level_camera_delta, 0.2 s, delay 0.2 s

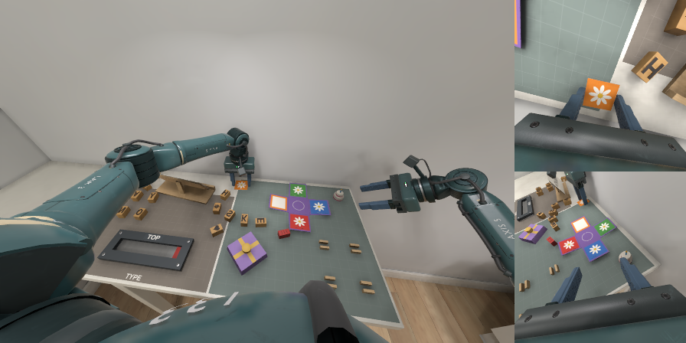R 337 411 357, -70 62 36, 45 0 89, 70. L -66 500 510, 0 100 0, -100 0 5, 54. Base. Camera 1333, 0 65 76, 100 0 0

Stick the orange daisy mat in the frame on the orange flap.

R500500500500500500500 L499486500500500500497 B500500500
